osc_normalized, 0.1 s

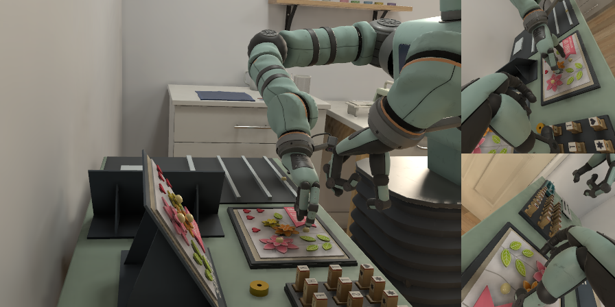R 402 196 838, 2 16 -99, 11 98 16, 36, tips 13 4 99, 13 70 94, 5 36 62. L 398 360 935, 0 0 -100, -47 88 0, 25, tips 13 -13 91, 13 -65 92, 6 -36 63. Base. Camera 658 920 1152, -17 -95 -26, -99 16 5

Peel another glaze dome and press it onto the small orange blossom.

[-0.007, -0.010, -0.006, -0.010, -0.001, -0.021, 0.41, 0.001, 0.024, -0.004, 0.001, -0.031, -0.003, 0.000, 0.000, 0.000, 0.000, 0.000, 0.000, 0.000, 0.000, 0.000, 0.37, 0.000, 0.000, 0.000, 0.000, 0.000, 0.000, 0.000, 0.000, 0.000, 0.000, 0.000, 0.000]
